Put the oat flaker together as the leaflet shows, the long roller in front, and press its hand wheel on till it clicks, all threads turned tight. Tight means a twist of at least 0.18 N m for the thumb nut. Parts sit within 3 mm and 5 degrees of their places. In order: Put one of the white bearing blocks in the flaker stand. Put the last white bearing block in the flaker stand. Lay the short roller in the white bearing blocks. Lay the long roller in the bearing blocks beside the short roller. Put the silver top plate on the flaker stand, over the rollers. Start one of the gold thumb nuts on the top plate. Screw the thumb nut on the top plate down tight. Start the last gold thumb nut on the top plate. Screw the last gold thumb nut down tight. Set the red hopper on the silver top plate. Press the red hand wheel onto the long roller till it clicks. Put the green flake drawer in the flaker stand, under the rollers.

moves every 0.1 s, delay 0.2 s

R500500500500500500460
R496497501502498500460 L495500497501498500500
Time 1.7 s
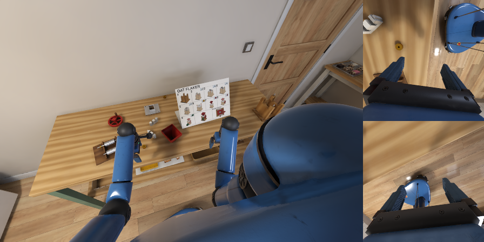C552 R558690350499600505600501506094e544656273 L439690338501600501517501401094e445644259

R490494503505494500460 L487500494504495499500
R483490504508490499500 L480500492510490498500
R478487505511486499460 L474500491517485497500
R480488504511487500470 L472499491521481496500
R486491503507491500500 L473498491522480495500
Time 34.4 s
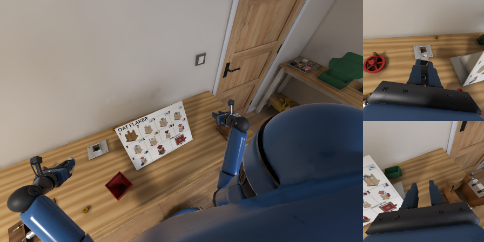C552 R553658387477557579596500528030e544656271 L368659311478563575597504525017e437656221

hold
L499499500500500500500
L500500500
hold
hold
hold
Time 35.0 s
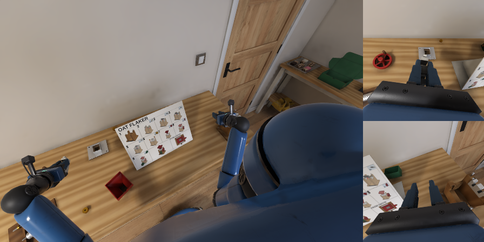C552 R553658387477557579596500528030e544656271 L367654309473563573595505531017e437656221

B500499500
B500496500
B499493500
B498489500
B498486500
B498483500
B498480500
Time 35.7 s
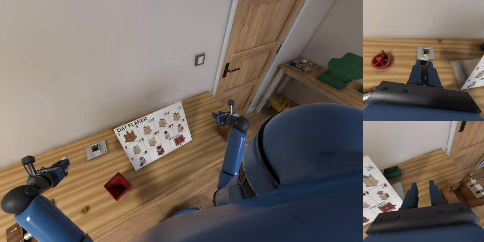C552 R553658387477557579596500528030e546656272 L367654309473563573595505530017e439656222

B498477500
B497474500
B497472500
B497469500
B496466499
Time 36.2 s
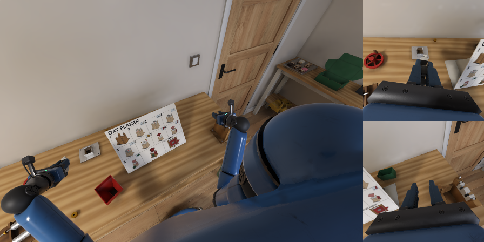C552 R553658387477557579596500528030e545656271 L367654309473563573595505530017e438656221

B495463499
B495461500
B496459500
B496457500
B495455500
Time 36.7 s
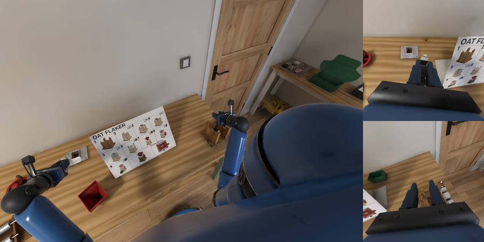C552 R553658387477557579596500528030e545656271 L367654309473563573595505530017e437656222

B494453500
B494451499
B494449499
B494447500
B494446500
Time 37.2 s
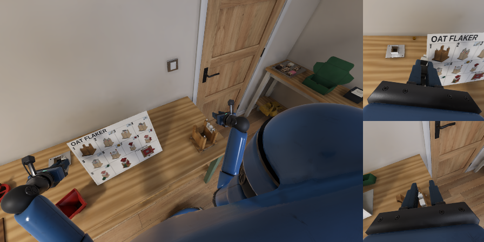C552 R553658387477557579596500528030e545656271 L367654309473563573595505530017e438656221

B494445500
B494444499
B494443500
B493443500
B493442500
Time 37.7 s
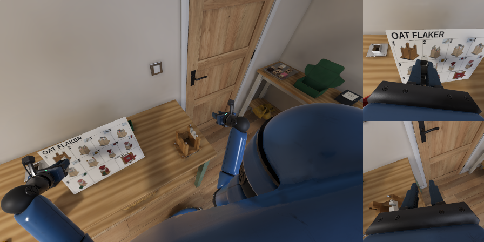C552 R553658387477557579596500528030e545656271 L367654309473563573595505530017e437656221

B493442499
B494441499
B494441500
B493441500
B493442500
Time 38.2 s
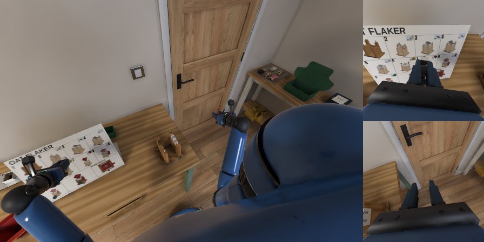C552 R553658387477557579596500528030e544656271 L367654309473563573595505530017e437656222

B493443499
B494443499
B494444500
B494445500
B494447500
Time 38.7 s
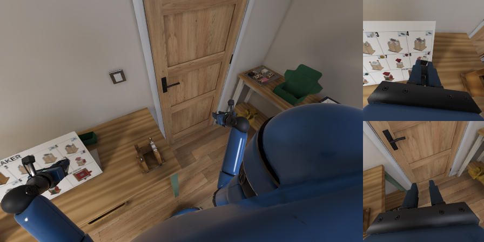C552 R553658387477557579596500528030e544656271 L367654309473563573595505530017e437656221

B494448499
B494449500
B494450500
B495452500
B495454499
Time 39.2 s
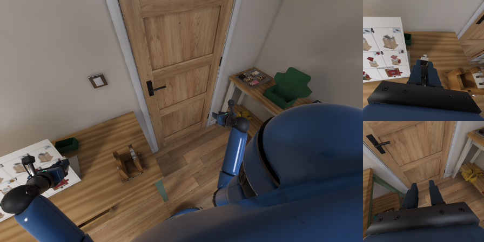C552 R553658387477557579596500528030e544656271 L367654309473563573595505530017e437656221

B495457499
B495459500
B496461500
B496463500
B496466500
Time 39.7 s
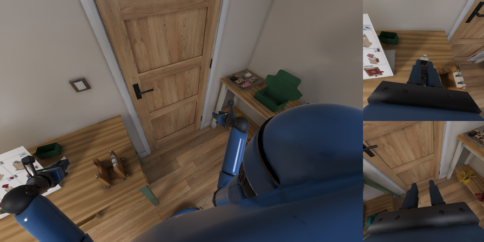C552 R553658387477557579596500528030e544656271 L367654308473563573595505530017e437656221

B496469500
B497472500
B497474500
B497477500
B498480499
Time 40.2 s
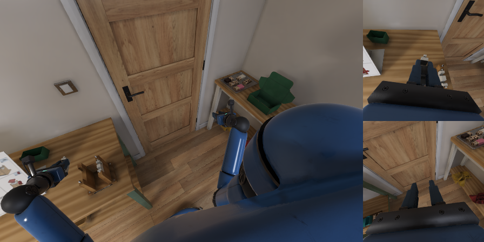C552 R553658387477557579596500528030e544656271 L367654309473563573595505530017e437656221

B498483499
B498486500
B499490500
B500493500
B500496500
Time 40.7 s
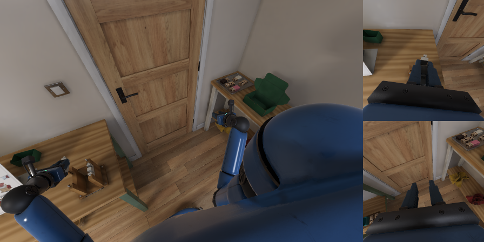C552 R553658387477557579596500528030e544656271 L367654309473563573595505530017e437656221

hold
hold
hold
hold
hold
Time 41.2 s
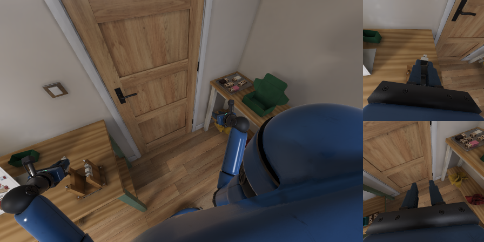C552 R553658387477557579596500528030e545656271 L367654309473563573595505530017e437656221

L499505499500496499500
L497512498501492499500
L495518497501487498500
L494519496501485497500
L495515496501488498500
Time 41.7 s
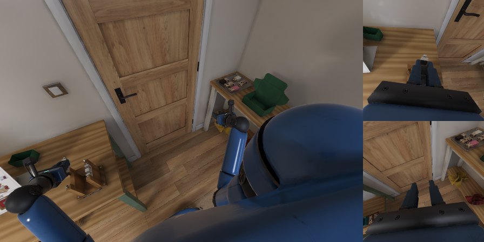C552 R553658387477557579596500528030e544656271 L366657308470563572593504536017e439656220

L497511497501493499500
hold
L500501500500499500500
hold
hold
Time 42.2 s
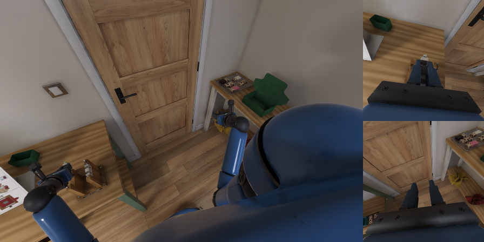C552 R553658387477557579596500528030e544656271 L364664307459563566585500552017e443656217

hold
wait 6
L492503495
L484507491500501500500
L483512490497502498500
L486516491494501496500
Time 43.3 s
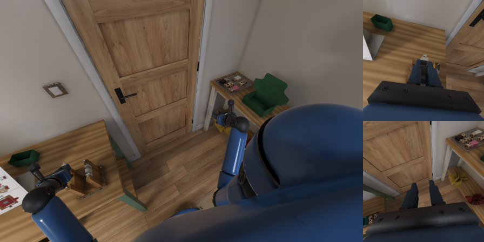C552 R553658387477557579596500528030e544656271 L362665305459563566585500552017e442656217

L492518494492501495500
L498517498490500495500
L500513500493500497500
L500508501498500499500
L500505502
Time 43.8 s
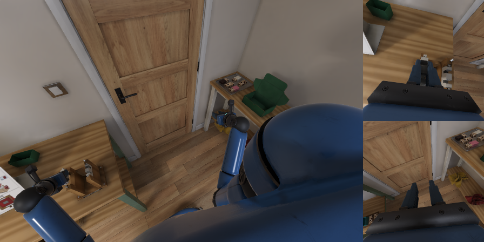C552 R553658387477557579596500528030e545656271 L357674303466574558586500551017e437656221

L499503503502500501500
L499503502505500503500
L499505500508500504500
L500508500508500505500
L500510500507500504500
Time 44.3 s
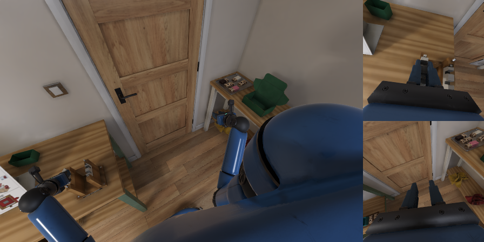C552 R553658387477557579596500528030e544656272 L357677304464570561586500551017e438656221

L500513500504500502500
L500515499
L500513500
L500509500
hold
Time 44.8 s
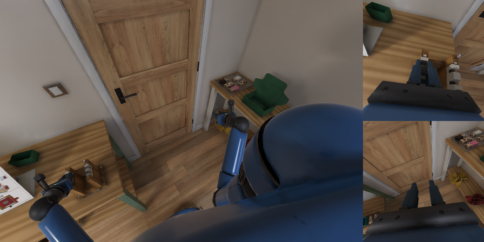C552 R553658387477557579596500528030e544656271 L357683303461563567586500550017e443656216

hold
L500501500500500500500
hold
hold
R500500500500500500522 L500501500500500500513
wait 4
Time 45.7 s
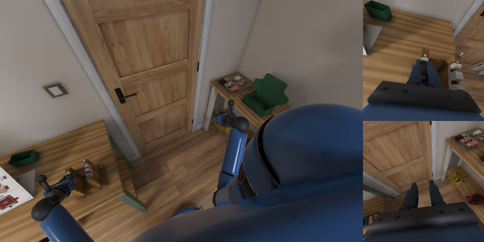C552 R553658387477557579596500528035e544656271 L357685303461563567586500551017e443657216

hold
R499499499 L501498499
R495497497500498498500 L504491495
R489496495500495494500 L506483489
R482494492500490489500 L507474483
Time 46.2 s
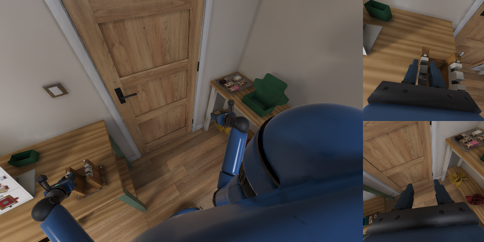C552 R553658387477557579596500528052e544656271 L357685302461563567586500550030e444657216

R476492489499487485500 L505469478500499500500
R476491489499487485500 L492470472501496501500
R479492491499489487500 L477475467502493501500
R485495494500492492500 L468490462502491502500
R490497496500495496500 L465504460503490502500
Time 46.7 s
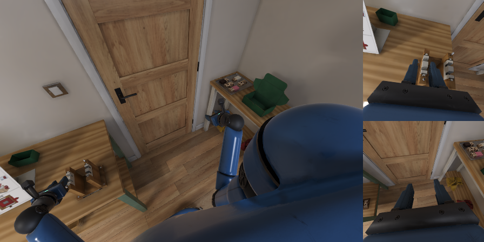C552 R543654383476563574587481545052e543657271 L358671292458562566585500553030e448657213

R495498498 L468510462503491502500
L473509466502492502500
L481507476
L489504486500498500500
L495502494
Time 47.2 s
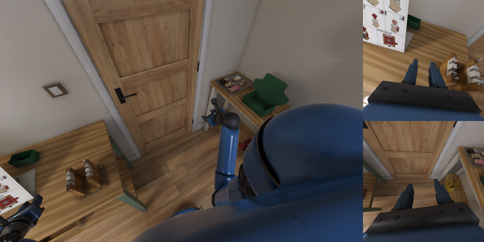C552 R538653381475565572581474552052e543656271 L342671272446557562575500566030e447657213

L498500498
hold
hold
hold
L500500500
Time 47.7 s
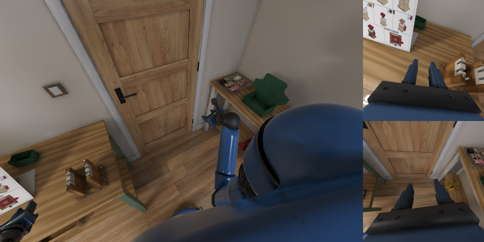C552 R538653381475565572582474552052e543656271 L338672268445557561574500567030e446657213

L500500501
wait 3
B500502500
B502505501
B503511503
B505517505
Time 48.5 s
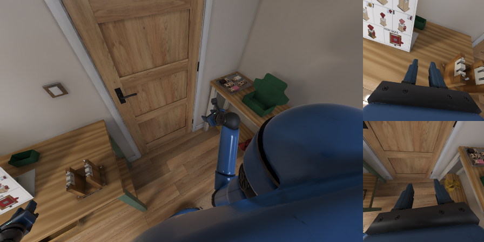C552 R538653381475565572582474552052e542656271 L338672268445557561574500567030e445657213

B506523506
L497502499 B508529507
B509535509
B510539510
B511543511
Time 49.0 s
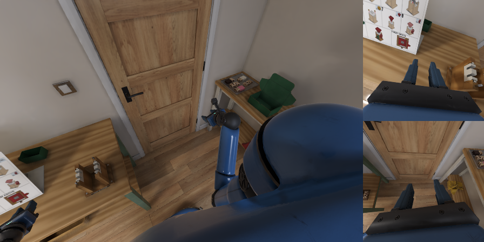C552 R538653381475565572582474552052e540656270 L338672268445557561574500567030e443657212

B513548513
B514552514
B515555515
B515559515
B516563516
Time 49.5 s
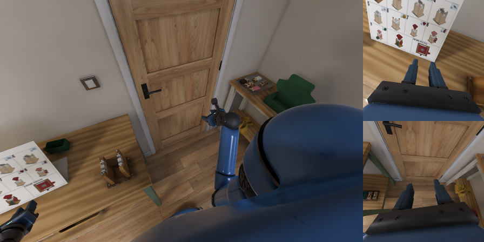C552 R538653381475565572582474552052e543656271 L338672268445557561574500567030e445657213

B517565517
B518566518
B518568518
B518569518
B518570518
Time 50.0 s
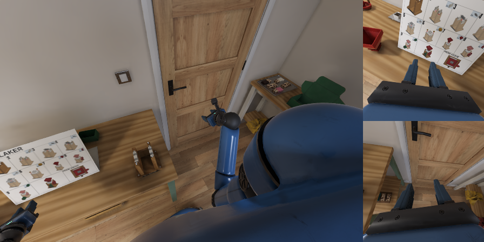C552 R538653381475565572582474552052e543657271 L338672268445557561574500567030e446657213

L500500499 B518570518
B518570518
B518569518
B517567518
B517565517
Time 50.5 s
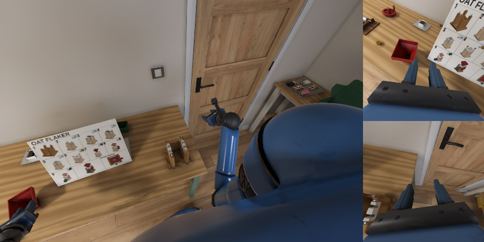C552 R538653381475565572582474552052e543656271 L338673268445557561574500567030e446657213

B516563517
B516560516
B515557515
B514553514
B513550513
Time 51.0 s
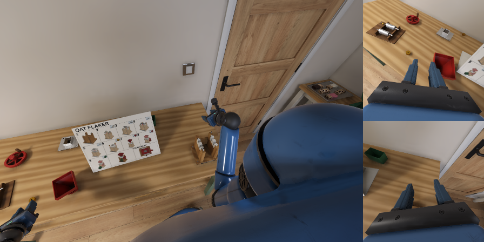C552 R538653381475565572582474552052e544656271 L339673268445557561574499567030e446657213

B512545512
B511540510
B509535509
B508530508
B507525507
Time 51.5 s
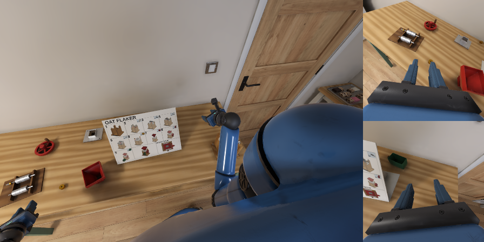C552 R538652381476565572582474552052e542657271 L339673268445558561574499567030e445657212

B506519505
B504513503
B502507502
B500503501
B501505501
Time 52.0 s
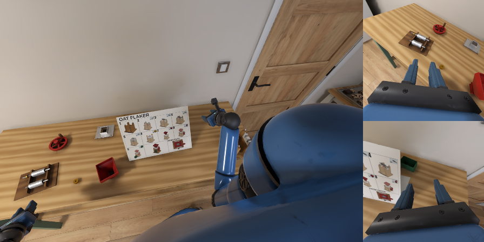C552 R538652381476565572582474552052e544657271 L339673268445558561574499567030e447657213

B503510503
B505517505
B507523506
B508529508
B510534509
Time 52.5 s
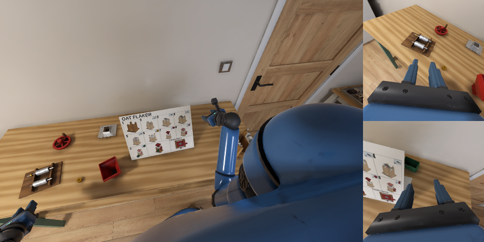C552 R537653381475565572582474552052e541656271 L338672268445557561574500567030e444657212

B511539511
B512543512
B513548513
B514552514
B516556516
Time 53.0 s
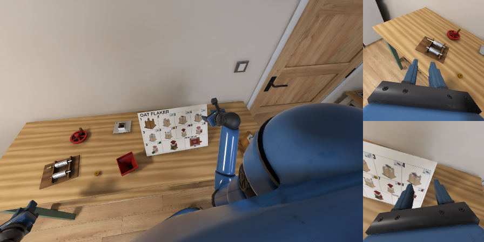C552 R538653381475565572582474552052e543656271 L338672268445557561574500567030e445657213

B517559517
B517562517
B517565517
B518567518
B519568519
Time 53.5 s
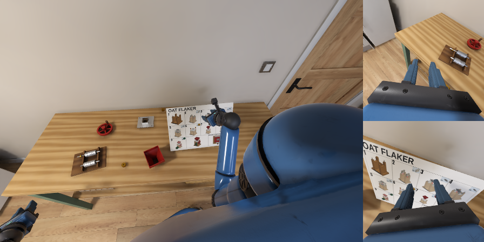C552 R538653381475565572582474552052e543656271 L339673268445557561574500567030e446657213

B519569520
B519570520
B519570519
B519569518
B519567519
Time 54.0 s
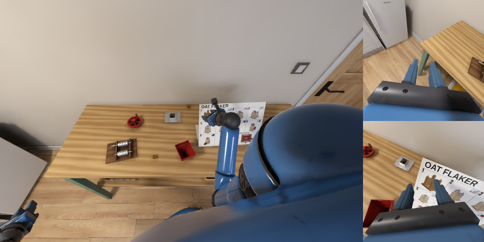C552 R538653381475565572582474552052e543656271 L338673268445557561574500567030e446657213

B518566519
B517564518
B517561516
B516557516
B515554515
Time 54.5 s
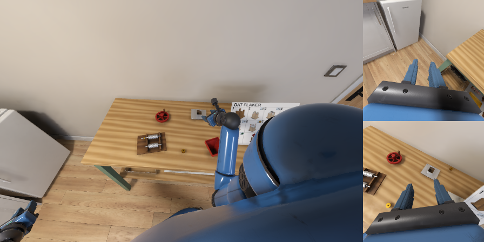C552 R538653381475565572582474552052e543656271 L339673268445557561574500567030e446657213

B514551514
B513546513
B512541512
B510536510
B509531508
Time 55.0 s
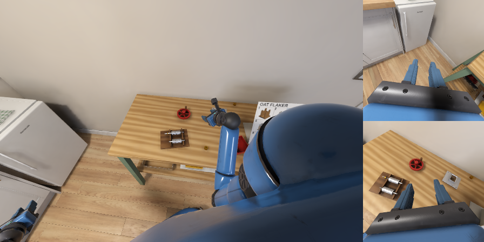C552 R538653381475565572582474552052e544656271 L339673268445557561574499567030e447657213

B507525507
B506519505
B504514504
B502508502
hold
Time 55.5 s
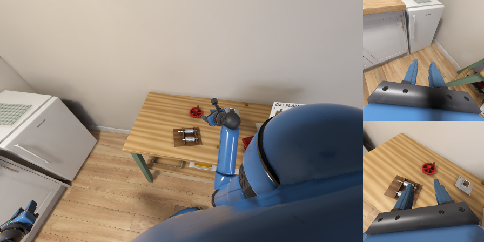C552 R538652381476565572582474552052e544656271 L339673268445558561574499567030e447657213

hold
R499509499499499499500
R493519497498496496500
R487529495496490489500
R484537493493485482500
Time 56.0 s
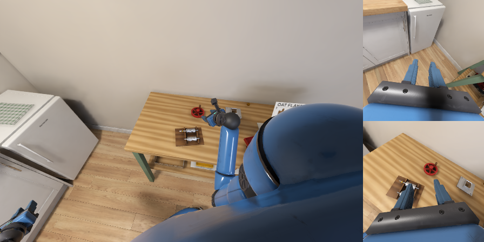C552 R537654381475565572581473552052e543657270 L338672268445557561574500567030e446657213

R483540492492483478500
R485540493492482478500
R486540493492480480500
R487539493491480481500
R487538493491480481500
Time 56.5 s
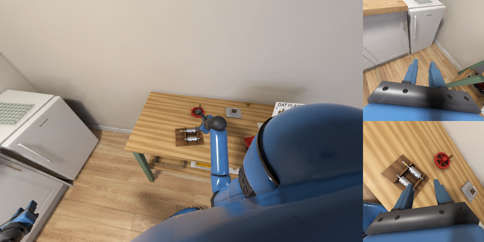C552 R530674377482580557552459575052e543657270 L339673268445557561574500567030e446657213

R486536492492479482500
R487533493492481484500
R489529494493484487500
R492521496496490493500
R495513498498495497500
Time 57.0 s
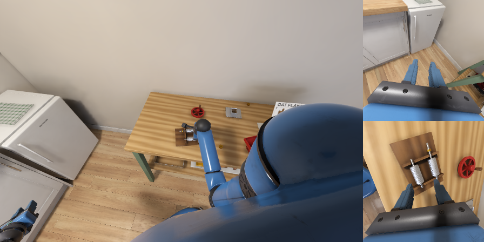C552 R522695373494592538505462592052e541656274 L338673268445557561574500567030e446657213

R497506499
hold
hold
hold
R498508503500500501487
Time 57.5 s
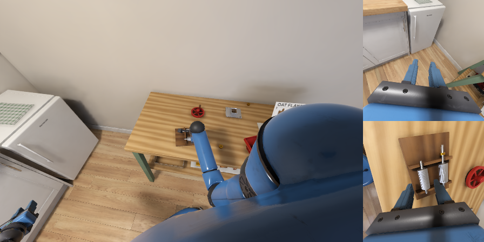C552 R520702372498594534493466594052e540656275 L338673268445557561574500567030e446657213

R496516506
R497519507501500500500
R498518507
R499516505
R499512504
